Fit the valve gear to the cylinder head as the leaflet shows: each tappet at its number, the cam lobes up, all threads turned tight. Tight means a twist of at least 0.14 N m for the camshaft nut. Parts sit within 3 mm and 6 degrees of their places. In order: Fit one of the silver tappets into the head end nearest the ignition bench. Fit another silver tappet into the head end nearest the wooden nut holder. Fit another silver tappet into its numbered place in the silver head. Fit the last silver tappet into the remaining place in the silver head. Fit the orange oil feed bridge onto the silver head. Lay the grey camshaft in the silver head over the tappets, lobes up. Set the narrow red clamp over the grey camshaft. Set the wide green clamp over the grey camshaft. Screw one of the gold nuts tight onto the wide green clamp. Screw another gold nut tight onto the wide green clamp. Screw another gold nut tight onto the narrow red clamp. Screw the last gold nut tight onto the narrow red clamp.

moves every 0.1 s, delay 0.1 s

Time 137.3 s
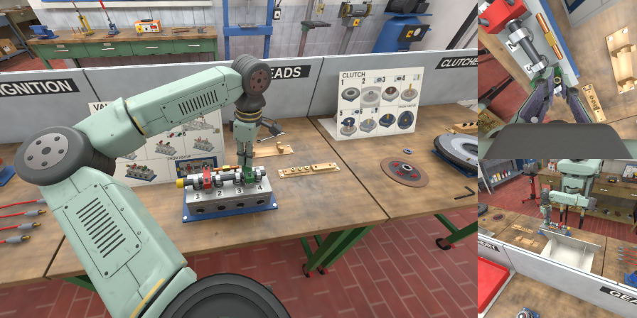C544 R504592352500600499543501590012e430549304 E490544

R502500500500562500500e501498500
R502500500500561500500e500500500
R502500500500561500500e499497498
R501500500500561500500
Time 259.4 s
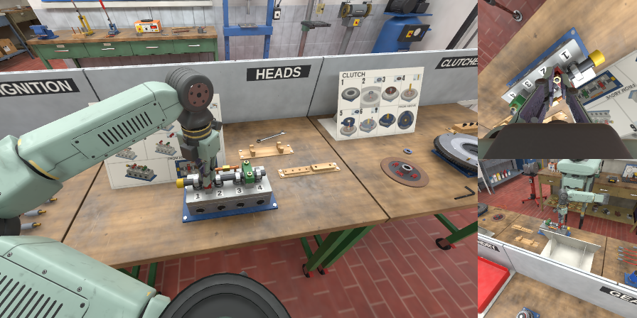C544 R475592335500600499418500557011e413549273 E490544

R501500501500560499500e500500500
R501500501500560500500e500499500
R501500501500562500500e500502502
R501500501500562500500e500499500
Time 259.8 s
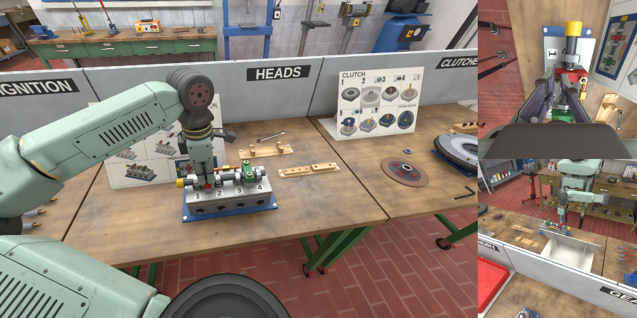C544 R476592334500600499491501600011e413549273 E490544

R501500501500562500500e501499501
R501500501500562500500e500501501
R501500501500560500500e500499500
R501500501500561500500e500502502
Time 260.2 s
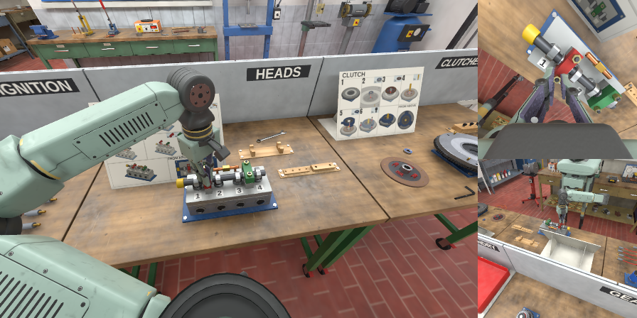C544 R476592335499600500572501569011e413549273 E490544

R501500501499562500500e500499500
R501500500499562500500e499507503
R501500500500560500500
R501500500500556500500
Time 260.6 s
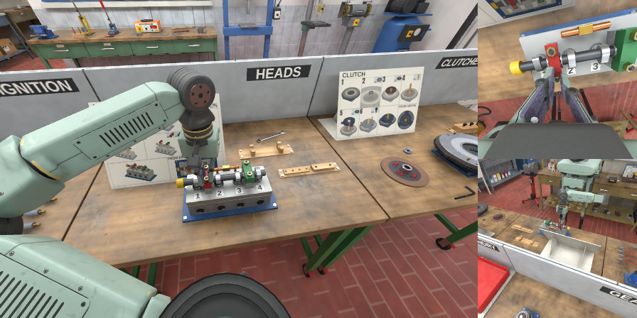C544 R476592334499600500599501487011e412550273 E490544

R501500501500536500500
hold
hold
R501500501500500499500
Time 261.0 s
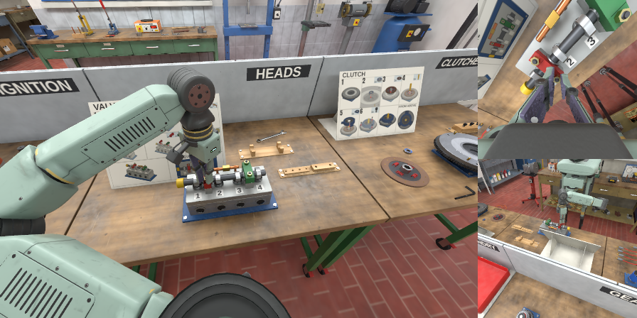C544 R476592334499600500579501438011e412557277 E490544

hold
hold
R501500501500475500510e501485494
R501500501500450500500
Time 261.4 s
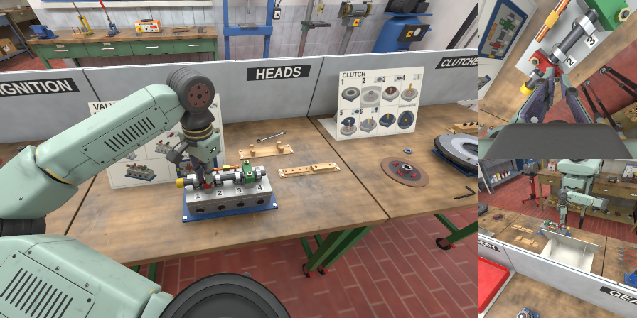C544 R476592334499600500580501440011e412557277 E490544

R501500501500438500500
R500500501501437500500
R499500500501438500500e506470485
R499500500500438499500
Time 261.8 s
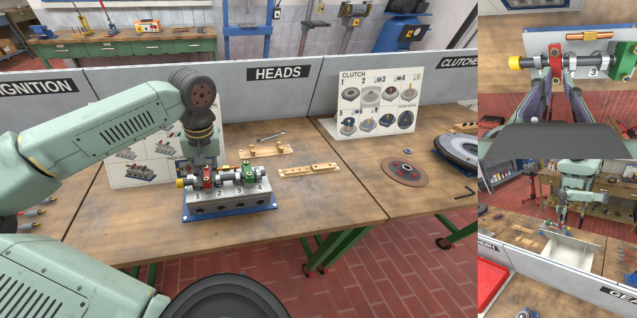C544 R476592335499600500597501523021e413547272 E490544

R500500500500437499500e504486493
R500500501500438500500e499502501
R500500500500439500500e498506502
R499500500500438500500e500500499
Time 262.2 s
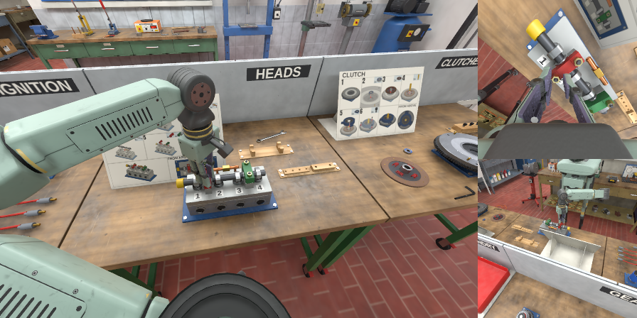C544 R476592335500600499541501591021e415540269 E490544

R499500500500440500500e500500499
R499500500500439500500e500500499
R500500500500438500500e499500499
R500500499500438500500e500500499
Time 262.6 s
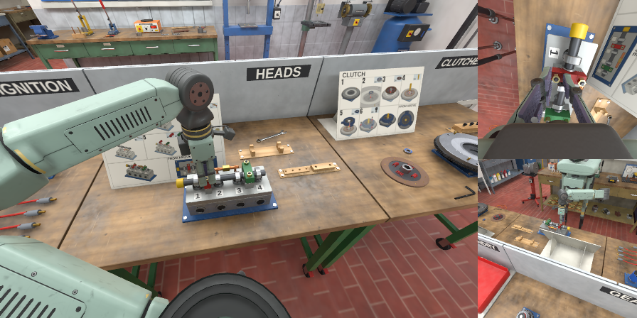C544 R476592335500600499456501590021e415540269 E490544

R500500499500437500500e500498498
R499500499500438500500e500500498
R500500500500439500500e500499498
R500500500500439500500e501498498
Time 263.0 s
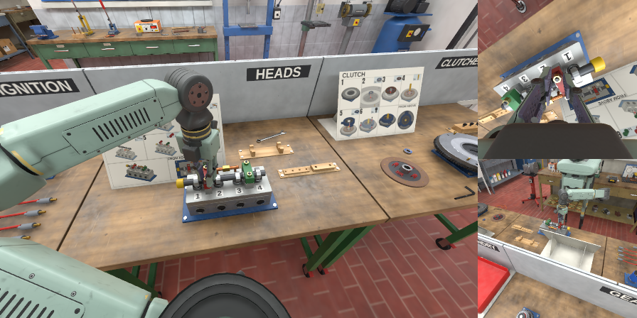C544 R475592335501600500402501521021e414540268 E490544

R500500499500438500500e500500500
R500500499500439500500e499503501
R500500500500438500500e501498499
R500500500500438500500e501499500
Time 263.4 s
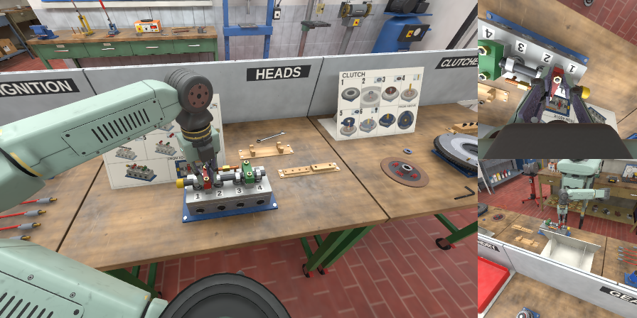C544 R476592334501600500430501428021e415540268 E490544

R500500500500439500500e501499501
R501500500500438500500e501497500
R501500500500438500500e505487496
R501500500500442500500e503492498
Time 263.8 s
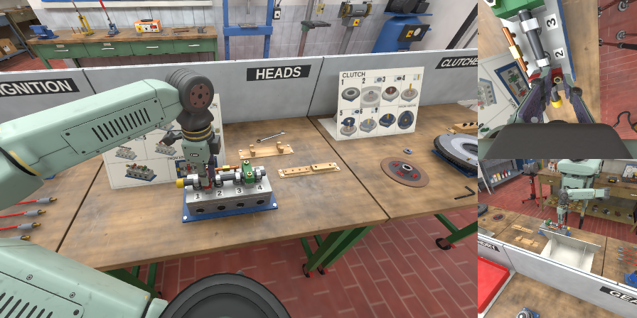C544 R476593334500600501501501400021e415539267 E490544

R500500500500463500500
R500500500500485500500e499502501
hold
hold
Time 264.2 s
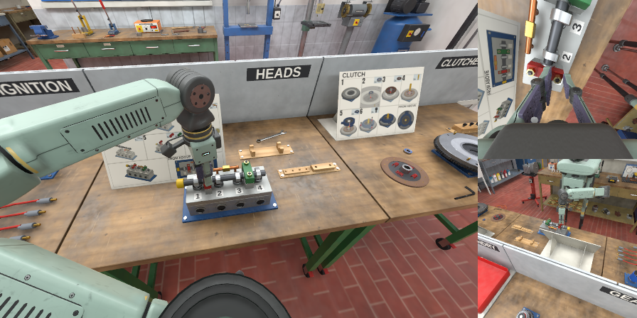C544 R476593334500600500544501410021e416537267 E490544

R500500500500505500479
R500500500500512500500
R500500500500530500500
R500500500500549500500
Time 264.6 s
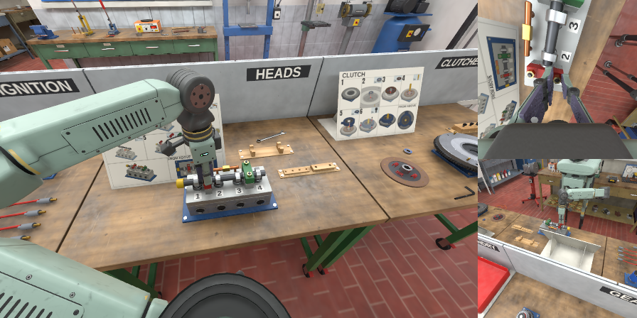C544 R476593334500600500533501406013e415538267 E490544

R500500501500560500500e492531513
R500500501500561500500e494527512
R500500501500561500500e497514506
R500500501500562500500e500503502
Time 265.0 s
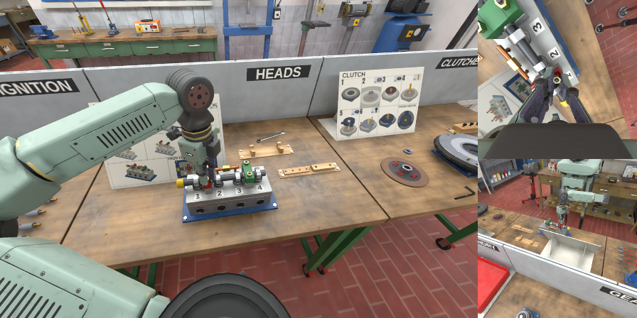C544 R476593334500600500452500413012e412549272 E490544

R500500502500562500500e500500500
R500500502500560499500e501497499
R500500502500560499500e501498500
R501500502500562500500e500501502
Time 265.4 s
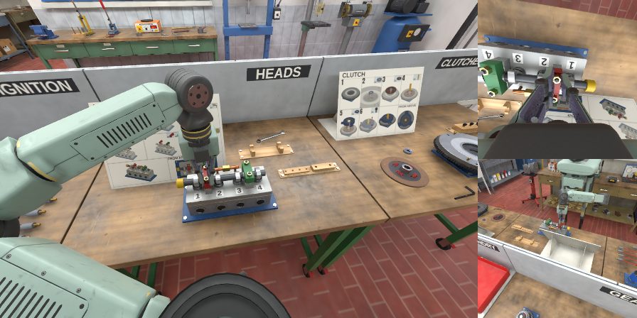C544 R475593334500600500400500492011e412549272 E490544

R501500502500563500500e500500501
R501500502500562499500e500503503
R501500502500561499500e500500501
R501500501500561499500e500501501
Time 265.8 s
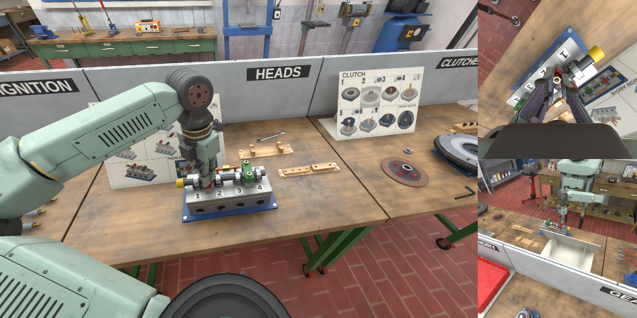C544 R475593335500600499424501565011e412550273 E490544

R502500501500561499500e500500501
R502500501500562499500e501496499
R502500501500561499500e501499501
R502500501500561500500e500500501
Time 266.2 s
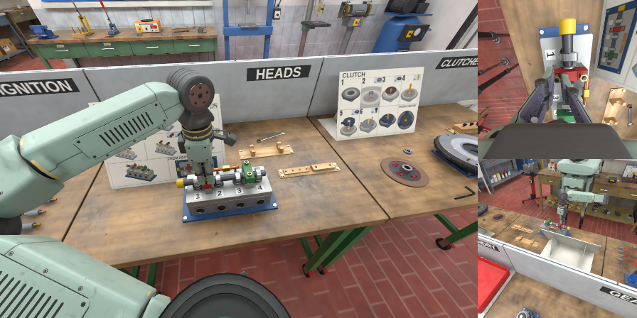C544 R476593335500600499503501600011e413549273 E490544

R502500501500561500500e500500501
R501500500500560499500e500502501
R501500500500561499500e500499499
R501500500500562500500e500502501
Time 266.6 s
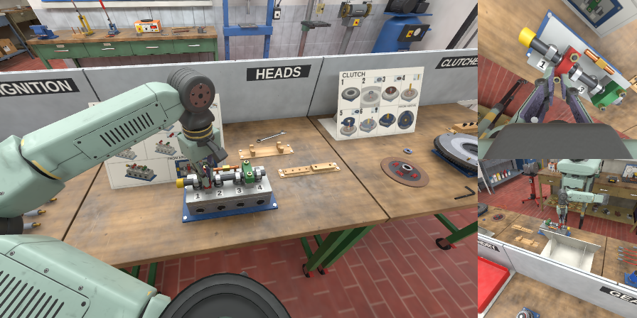C544 R476593335500600500579501562011e413549273 E490544

R501500500500561500500e500500500
R501500500500561500500e499507503
R501500500500561500500
R501500500500556500500
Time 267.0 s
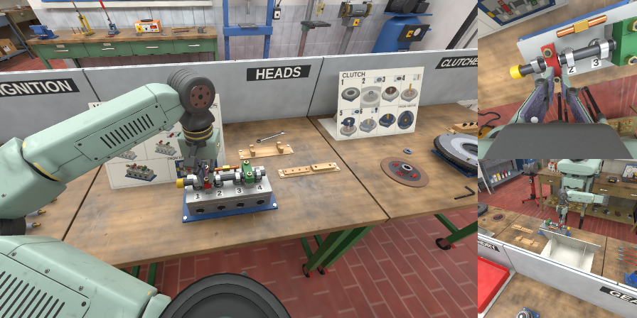C544 R476593334499600500594501467011e412553274 E490544

R501500500500537500500
hold
R501500501500502500500
hold
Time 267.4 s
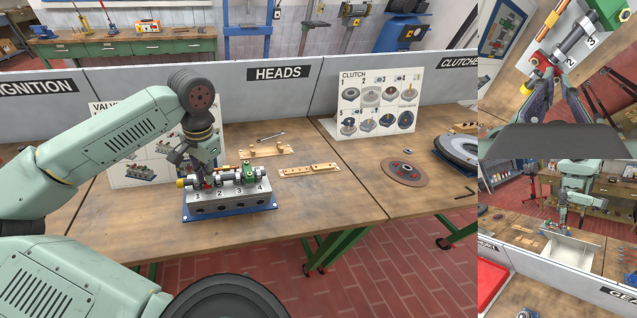C544 R476593334499600500579501438011e412557276 E490544

R501500501500496500510
R501500501500475500500e501486494
R501500501500452500500
R500500500500439500500
